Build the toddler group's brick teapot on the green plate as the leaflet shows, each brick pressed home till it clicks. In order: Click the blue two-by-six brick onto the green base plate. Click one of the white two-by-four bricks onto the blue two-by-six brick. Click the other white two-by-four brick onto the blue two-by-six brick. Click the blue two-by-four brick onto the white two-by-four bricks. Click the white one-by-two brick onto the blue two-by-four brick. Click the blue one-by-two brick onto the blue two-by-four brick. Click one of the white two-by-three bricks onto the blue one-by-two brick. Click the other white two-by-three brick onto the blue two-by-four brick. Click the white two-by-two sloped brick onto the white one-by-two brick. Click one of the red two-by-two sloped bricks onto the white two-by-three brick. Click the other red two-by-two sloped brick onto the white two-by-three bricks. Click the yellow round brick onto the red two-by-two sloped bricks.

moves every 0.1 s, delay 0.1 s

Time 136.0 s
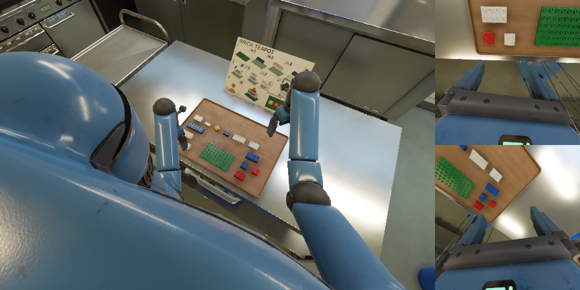C561 R561659353500600501593500536094e555625276 L453692358500600501576501435094e460654281

hold
B500502500
B500509501
B499518502
B499526503
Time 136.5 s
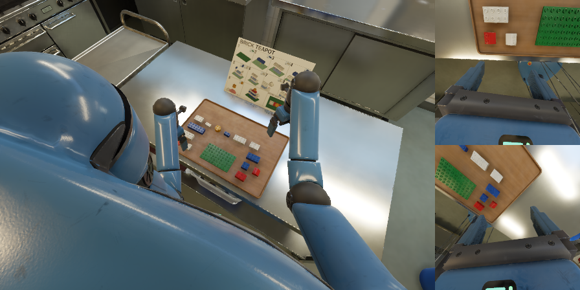C561 R560659353499600502593500536094e553625277 L452691359499600501576501435094e458654282

L496502502 B499533504
B499540505
B498545505
B498548505
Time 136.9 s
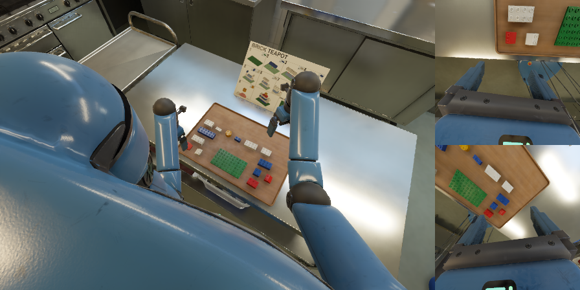C561 R561659353500600501593500536094e555625276 L453692358500600501576501435094e460654281

B499550506
R500499499 B499551506
B498551506
B498548505
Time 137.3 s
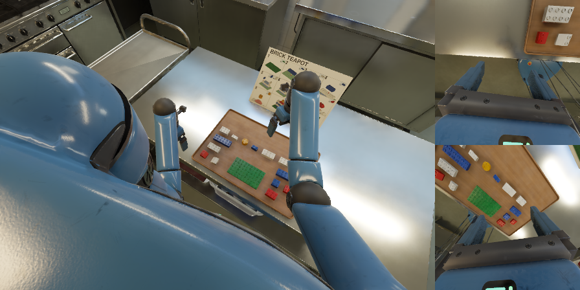C561 R561659353500600501593500536094e555625276 L453692358500600501576500435094e460654281

B499544505
B499540505
B499533504
B499525502
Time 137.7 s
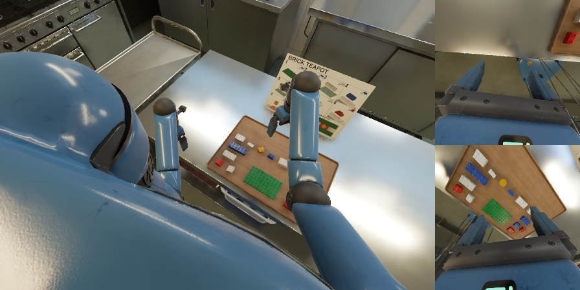C561 R561659352500600501593500536094e556625275 L453692358500600500576500435094e461654280

B499517502
B500509501
hold
hold
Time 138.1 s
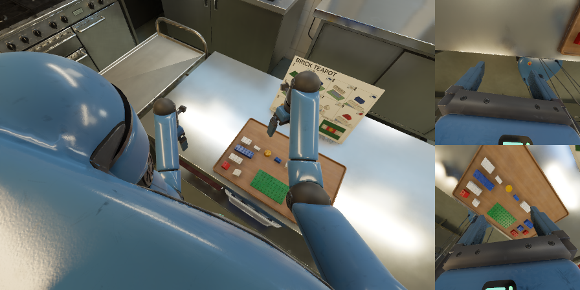C561 R561659352500600501593500536094e556625276 L453692358500600501576500435094e461654281

hold
hold
hold
hold
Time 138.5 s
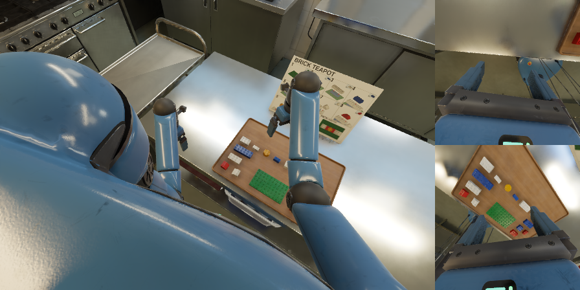C561 R561659353500600501593500536094e555625276 L453692358500600501576501435094e460654281

R499503500 L499503500
R501509499e500509500 L501509500e500509500
R501516499e500518500 L501516499e500518500
R501519500e500521501 L501518499e500522501
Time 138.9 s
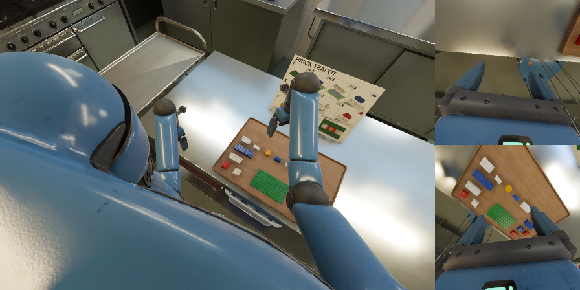C561 R561660352500600501593500536094e555625276 L453692358500600501576501435094e460654281

R500514501e500516501 L500514500e500516500
R499507500e500508500 L499507501e500508500
R499501500
hold
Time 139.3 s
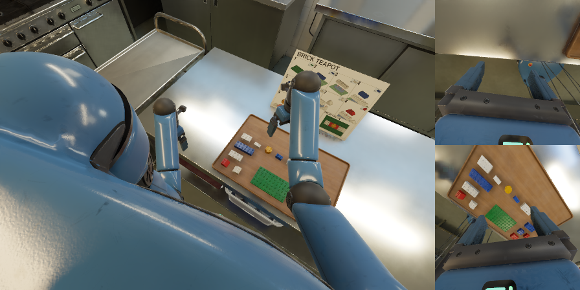C561 R561659352500600501593500536094e555625276 L453691358500600501576500435094e460654281

hold
L501500499
R501501500500500500460 L501500500500500500460
R503504499501498502460 L506501500499503499460
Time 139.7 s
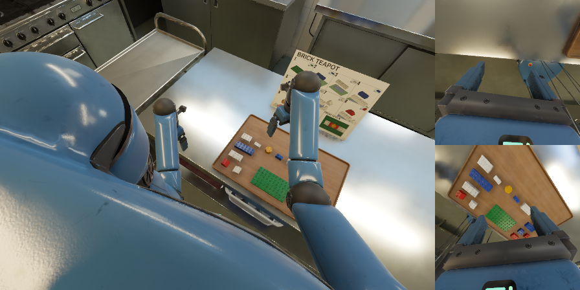C561 R561659353500600501593500536094e555625276 L453691358500600501576501435094e460654281

R506510497503495504460 L513502500498507498460
R511519494505491507500 L524502499498512496500
R516527492507488510500 L535503499497517493463
R520534490510485512500 L543504500496521491500
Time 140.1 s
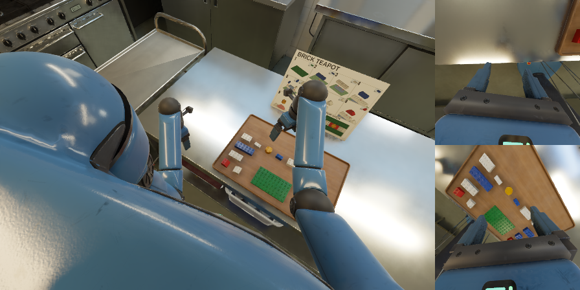C561 R566667350489599507588506548094e560630270 L463693358506600497564494423054e461654283

R522538489512484513500 L547504500496523490500
R522538489513484513460 L549504499497524489500
R522537490514484513470 L549504500498524488500
R521537490515484512500 L549505500499524488500
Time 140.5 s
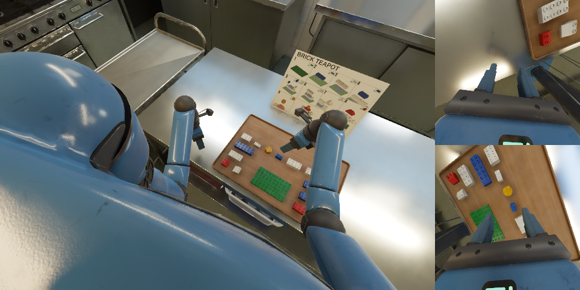C561 R575684346466592520571511569047e567637259 L484695358518597487531482407046e463653288

R521535489516485511500 L549505500500524487500
R519530490514488509500 L549504500500524486500
R515524492512490506500 L549503500501523486500
R510516495509493504500 L549504500502522485500
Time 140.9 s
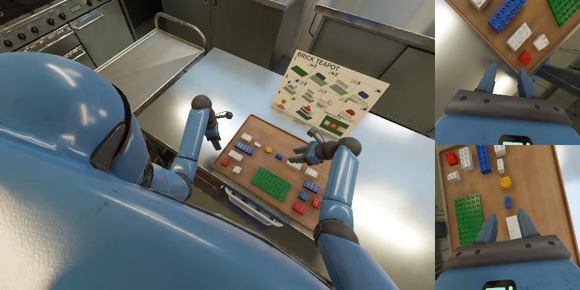C561 R583697342450581531555503583046e574638255 L505697358530593478492480402046e467651294

R506510497505496503500 L548504500503522485500
R503505498 L547503500503521485500
R501501499501500500500 L545503500504520485500
L539503501504517486500
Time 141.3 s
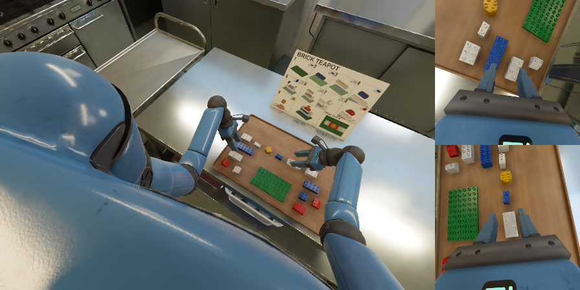C561 R585700341446578533552500585046e576638254 L526699357542586470457489410046e473649300

L531502501503513488500
L522501500503509492500
L514500500502506495500
L507500500501503497500
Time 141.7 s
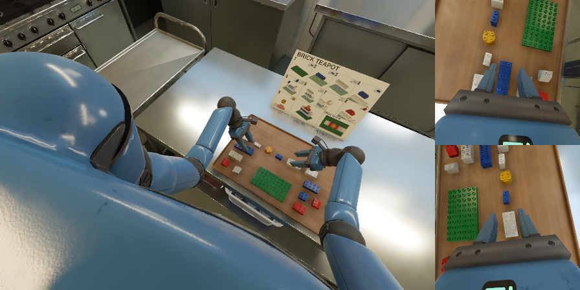C561 R585700341446578533552500585046e576638254 L537700357547581466443499418046e476647304

hold
L500500500
hold
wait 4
L496499501500499500500
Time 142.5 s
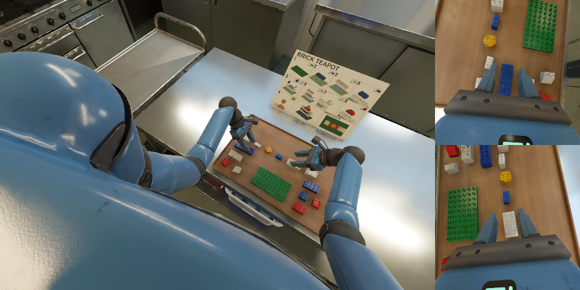C561 R585700341446578533552500585046e576638254 L537700358548581466443500418046e476647305

L493499503
L492502504500499500500
L493507504500498500500
L495513503
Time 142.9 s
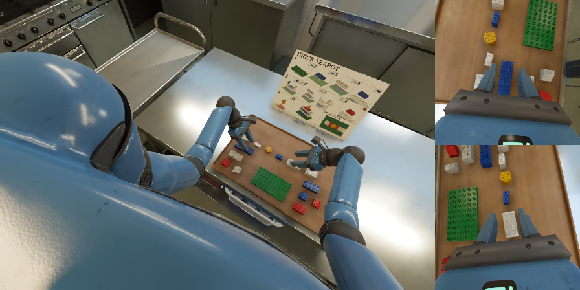C561 R585700341446578533552500585046e576638254 L535700359549581467444500417046e475647305

L497516501
L499516500
L500515500
L500511500
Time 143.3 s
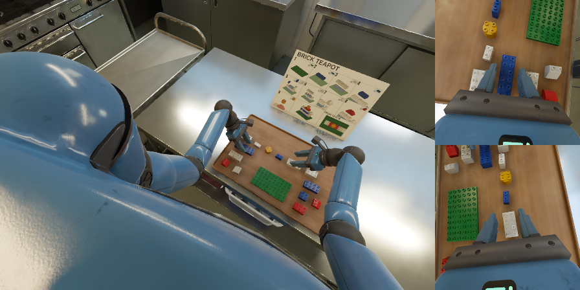C561 R585700341446578533552500585046e576638254 L534707359549581467445500417046e475646306

L500506500
hold
hold
L500499499500500500460
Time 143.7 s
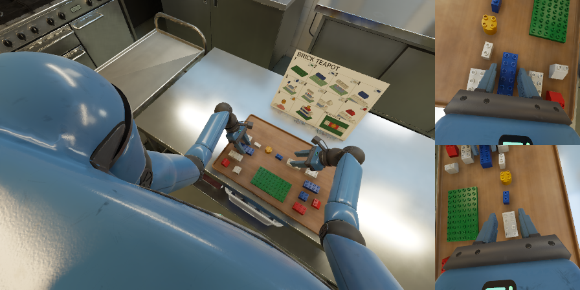C561 R585700341446578533552500585046e576638254 L534710360549581467445500417046e475646306

L500500499500500500460
L500500500500500500460
L500500500500500500461
hold
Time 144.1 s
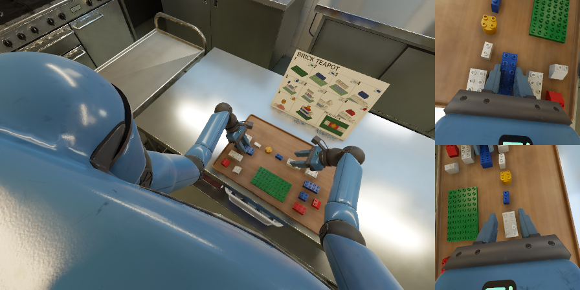C561 R585700341446578533552500585046e576638254 L534710360549581467445500417030e475646306

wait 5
L500492499
L501485497
L508481486
L516480473
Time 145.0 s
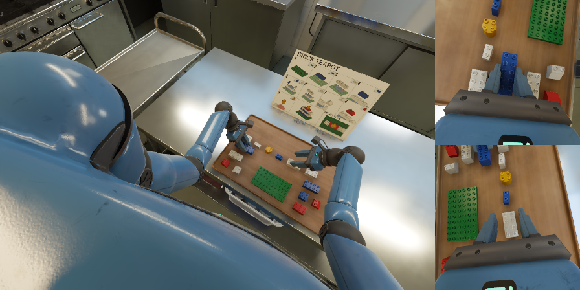C561 R585700341446578533552500585046e576638254 L534706358549581468445500416030e475647303

L522486463500501500500
L526495456
L528500454500501499500
L528502454
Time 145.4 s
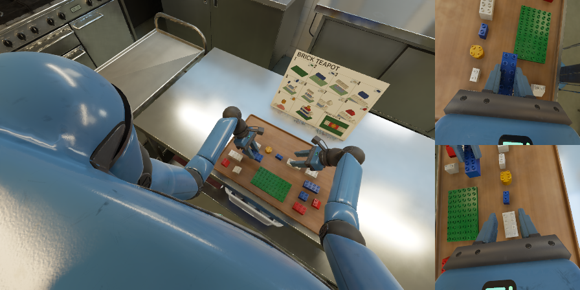C561 R585700341446578533552500585046e576638254 L544701342548581468444500417030e474651291

L527504455
L525504457
L522504463500501500500
L517505471
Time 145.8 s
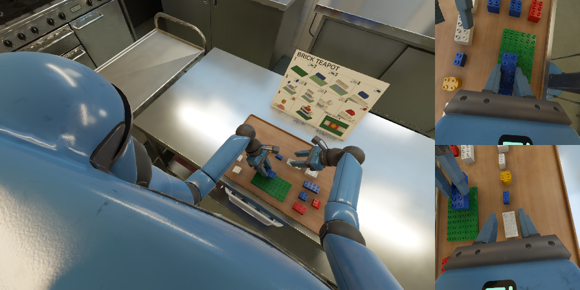C561 R585700341446578533552500585046e576638254 L556703322548581467444500417030e473653283

L512506482
L506506490499500499500
L502504496
hold
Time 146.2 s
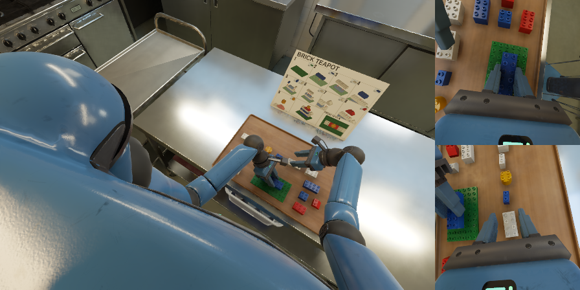C561 R585700341446578533552500585046e576638254 L560705315548581466443500418030e472653281

hold
hold
hold
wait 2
L500502501
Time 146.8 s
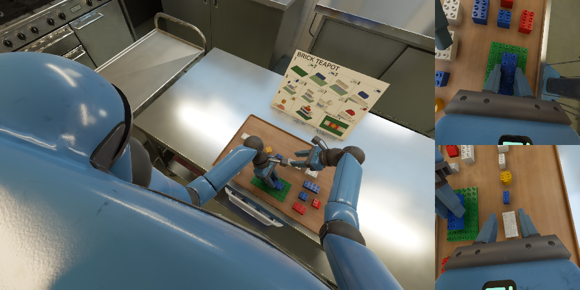C561 R585700341446578533552500585046e576638254 L560705315548581466443500418030e472653281

L500505501
L500505501
L500503500
hold
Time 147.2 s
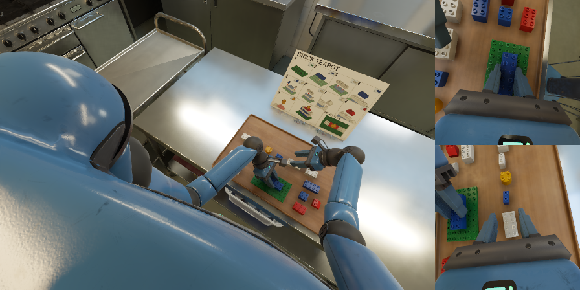C561 R585700341446578533552500585046e576638254 L560707316549581466443500418030e473653282

L499501500
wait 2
L501501499
L501501498
L501501498
L501501498
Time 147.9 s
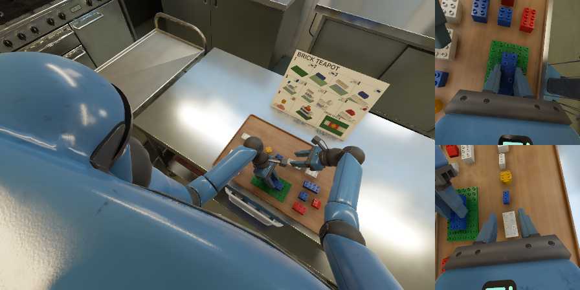C561 R585700341446578533552500585046e576638254 L560707315548581467443500418030e473653282

hold
hold
hold
L500506500500500501500
L500511500
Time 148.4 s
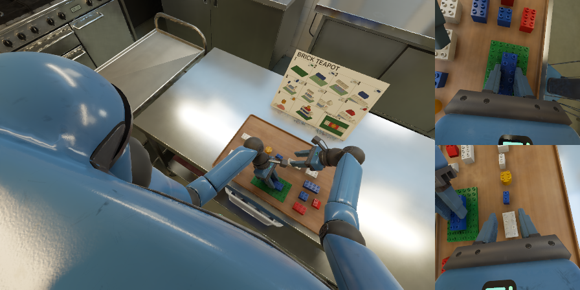C561 R585700341446578533552500585046e576638254 L561707315548581466443500418030e473653282

L499514500
L499517500501500502500
L499518500
hold
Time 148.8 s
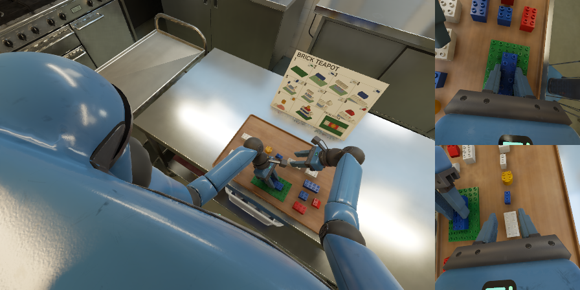C561 R585700341446578533552500585046e577638255 L561708316549581467443500418030e474653283

L499515500
hold
R501503502 L500514500
R501513502 L500509500
R501522503500499500500 L500504500500500501500
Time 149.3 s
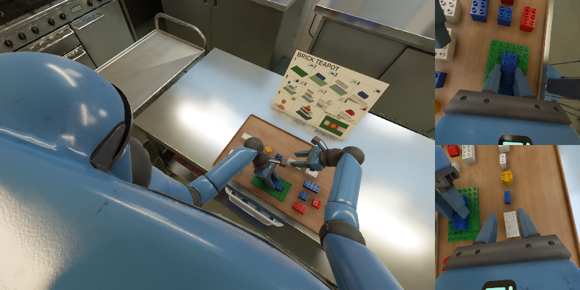C561 R585702341446578533552500585046e577637256 L561708316549581467443500418030e474653283

R501521502 L500502500
R500516501 L500501500
R500510500
R500505500
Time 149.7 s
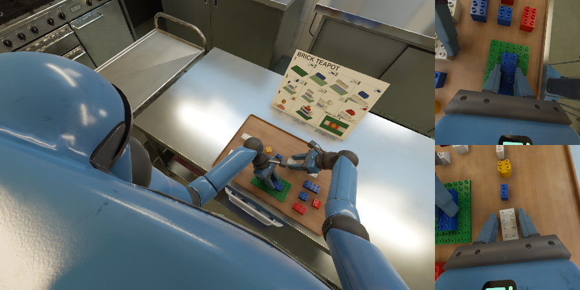C561 R584709341446578533552500586046e578635258 L561708315548581466443500418030e473653282

hold
hold
R500501500500500500460 L500501500500500500516
R500501500500500500460
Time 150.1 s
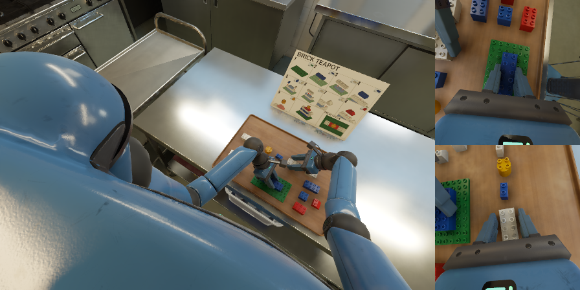C561 R584710341446578533552500586046e578634258 L561708315549581466443500418030e473653282

R500500500500500500460
hold
R500500500500500500460
R500500500500500500469
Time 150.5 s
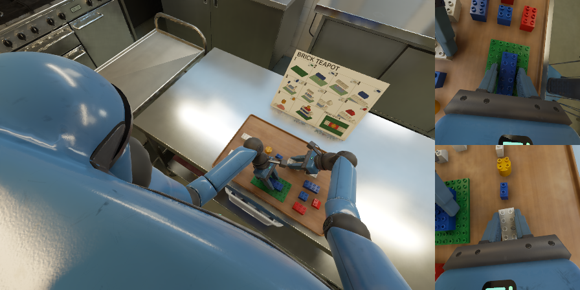C561 R584710341446578533552500586031e578634258 L560708315548581466443500418046e473653282

hold
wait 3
R500494499 L497495502
R498488497 L492490506
R490485488500501500500 L483488513
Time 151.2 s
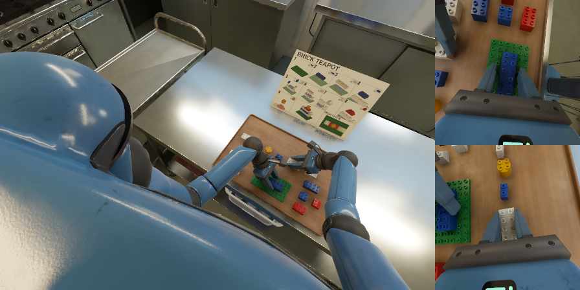C561 R584708340446578533552500586031e577636256 L559706316548581466443500418046e472653281

R482483479 L476487519
R474485469500502501500 L469489525
R470489464500502501500 L465492530500499500500
R469493464500502501500 L464495532
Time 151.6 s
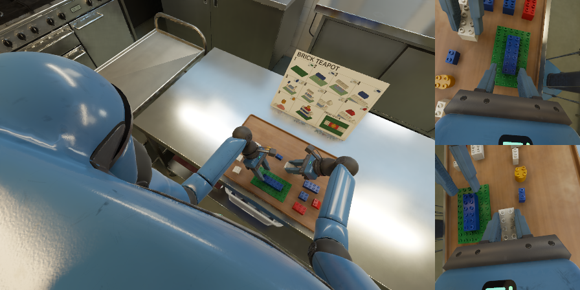C561 R575702328448578535554500584031e566648239 L546702327549581467444500417046e470653283

R471494466 L464496532
R476496471499501501500 L465497532
R481499477 L468498530501499501500
R488503485500501500500 L472499526
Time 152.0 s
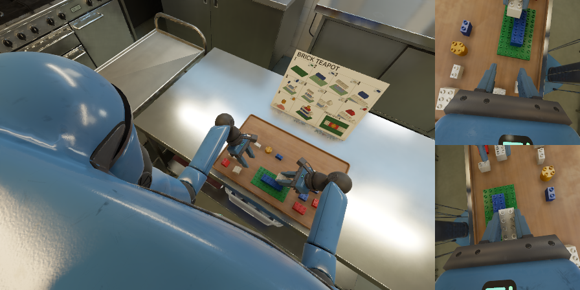C561 R564700316448578535556500583031e557653225 L531700341549581468444501417046e469652287

R494505492 L477499520
L485499514
R499501499 L491499509
L496500504
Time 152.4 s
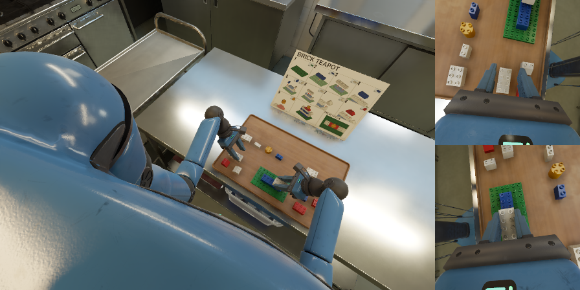C561 R562701314448578536557500582031e556653222 L524700348549581468445501417046e468652291

R500500500
hold
hold
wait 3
R500503500
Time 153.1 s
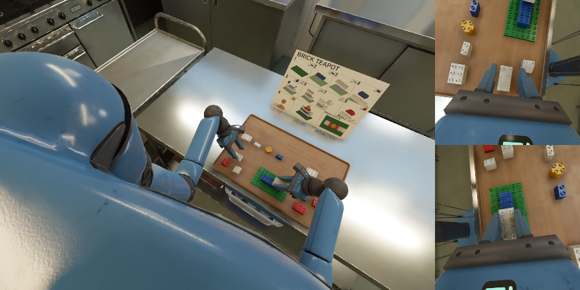C561 R562701314448578536557500582031e556653222 L523700348549581468445500417046e468652291

R500505500
R499505500
R500503500
R500502500
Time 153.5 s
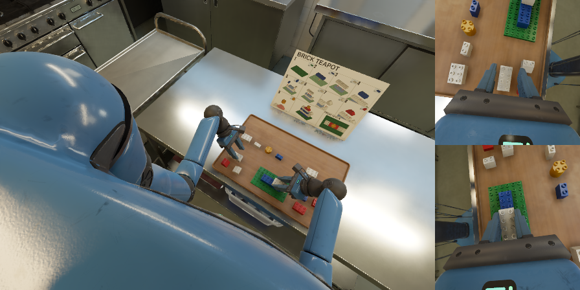C561 R562703314448578536557500582031e556653222 L524700348549581468445500417046e468652291

hold
hold
R499501501
R498501501
R498501501
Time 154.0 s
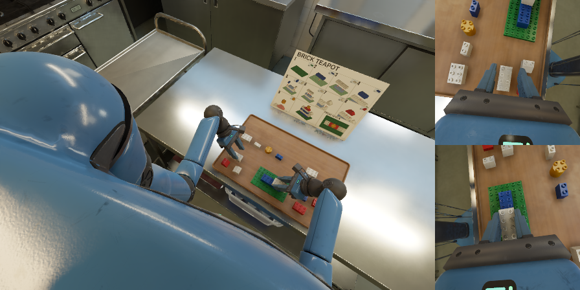C561 R562703314448578536557500582031e556653222 L524700348549581468445500417046e468652291

R498501501
hold
hold
hold
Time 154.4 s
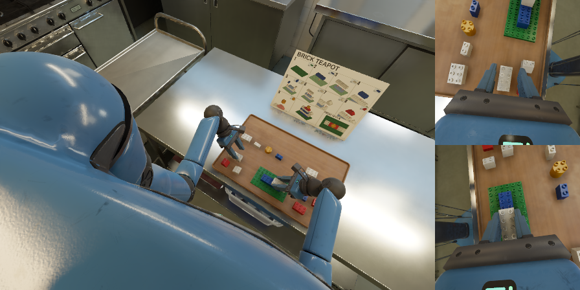C561 R562703314448578536557500582031e556653222 L523700348549581468445500417046e468652291

R500505500
R500509499
R500511499499500499500
R500512500
hold
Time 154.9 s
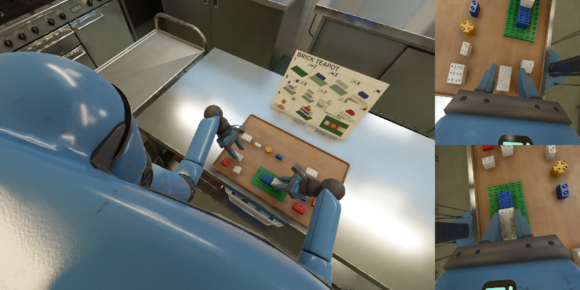C561 R562704315448578536557500582031e557653223 L524700348549581468445501417046e469652292

hold
hold
R500507499 L502513502499500500500
R500503500500500500500 L502524502
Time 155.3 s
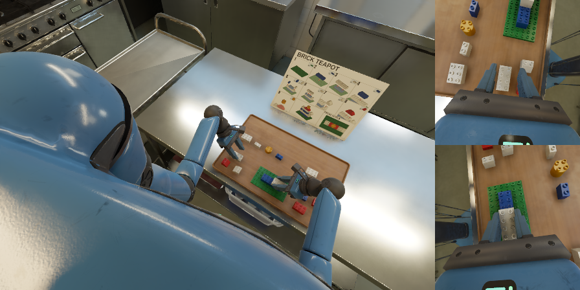C561 R562704315448578536557500582031e557653223 L524702348549581468445500417046e469652292

R500501500 L501523501
L501516501
L500510500
L500505500
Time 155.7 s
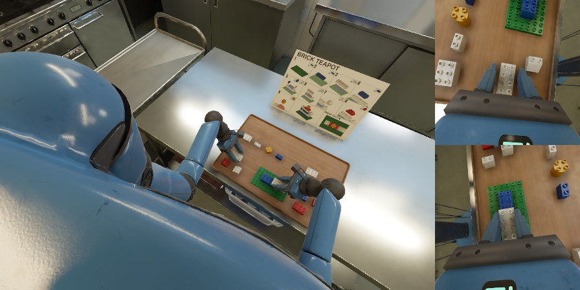C561 R562704314448578536557500582031e556653222 L524710348549581467445500417046e469651293

L500502500
hold
R500501500500500500515 L500500500500500500460
L500500500500500500460
L500500500500500500460
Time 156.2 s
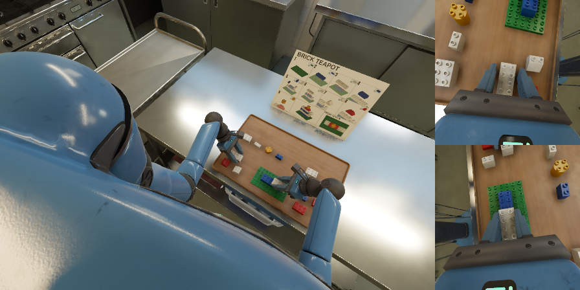C561 R562704314448578536557500582031e556653222 L524710348549581467445500417046e469651293

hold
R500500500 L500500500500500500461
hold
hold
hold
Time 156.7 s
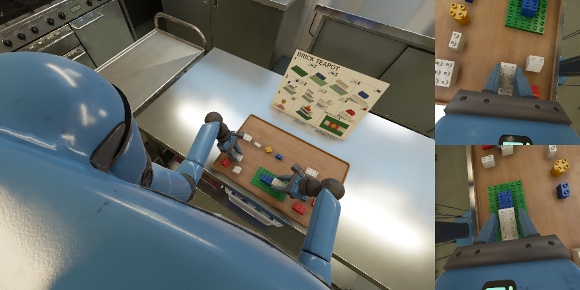C561 R562704314448578536557500582046e556653222 L524710348549581467444500417031e469651292

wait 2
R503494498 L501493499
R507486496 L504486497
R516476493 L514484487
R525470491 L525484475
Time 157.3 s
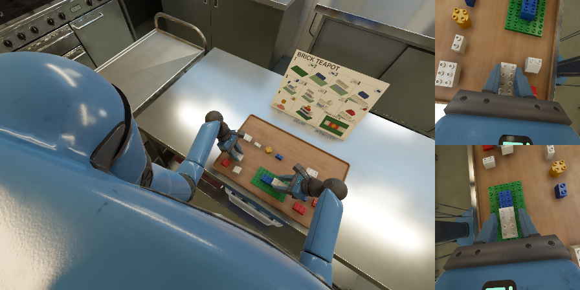C561 R564700313448578536557500582046e556653222 L525706347549581468445500417031e469652290

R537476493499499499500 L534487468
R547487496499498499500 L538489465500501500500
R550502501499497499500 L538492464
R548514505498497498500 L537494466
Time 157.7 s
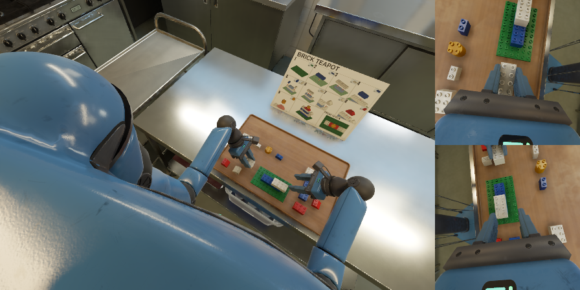C561 R581692311449579535555500583046e565651229 L540701333548581467444500417031e470653284

R541518506498498498500 L532497471
R532515505499499498500 L526498477
R522510503500499498500 L516501485
R514506501 L508504491
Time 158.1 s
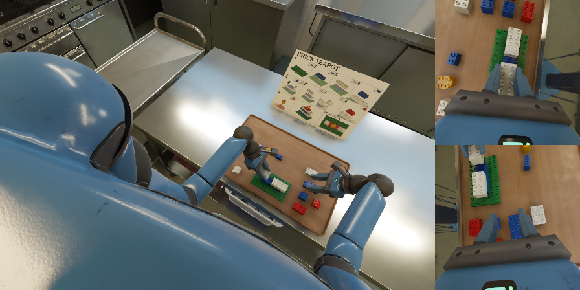C561 R597699313449580531553500585046e574647236 L553700321548581467444500417031e470653281

R506502501
R501500500499500499500 L501501499500501499500
R500500500
R500500500500500500500 L500500501500500500500
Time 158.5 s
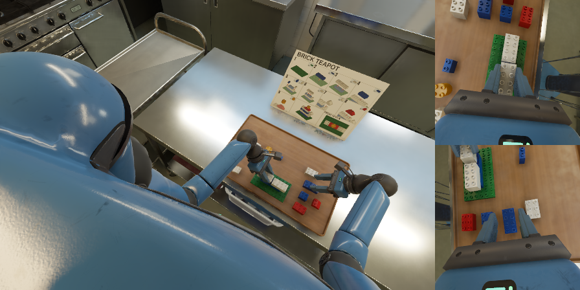C561 R600700313450581531552500585046e575646237 L554701319549581467443500418031e470653281

hold
hold
hold
hold
L501502499
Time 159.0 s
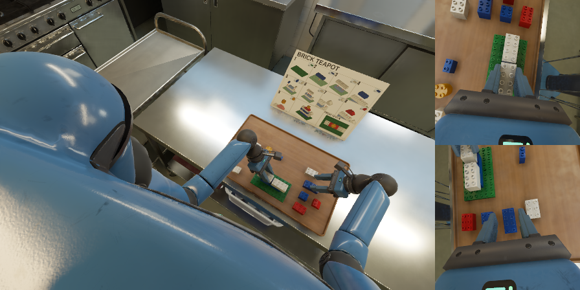C561 R600700313450581531552500585046e575646237 L554701320548581467443500418031e470653281

L502504498
L502505499
L501504500
hold
